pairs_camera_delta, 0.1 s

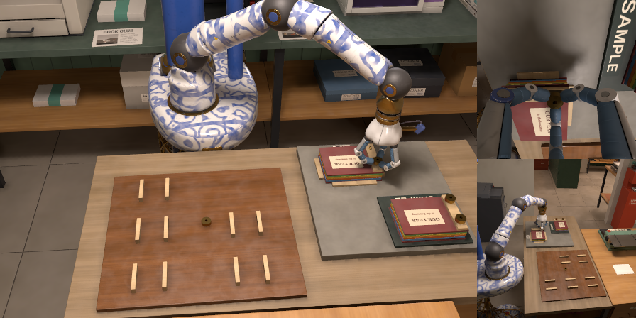R 370 12 1394, 1 75 66, -47 58 -66, 19, tips 0 -20 132, 14 7 132, -15 8 132. Base. Camera 995, 0 -75 -66

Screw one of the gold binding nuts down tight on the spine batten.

position x=-1 y=+0 z=-1 rotation rx=+0.0 ry=+21.7 rz=+18.7 grip=-14 thumb thumb_x=+0 thumb_y=+7 thumb_z=-4 index index_x=-10 index_y=-6 index_z=-7 middle middle_x=+10 middle_y=-5 middle_z=-6 | base forward=+0 left=+0 turn_left=+0.0
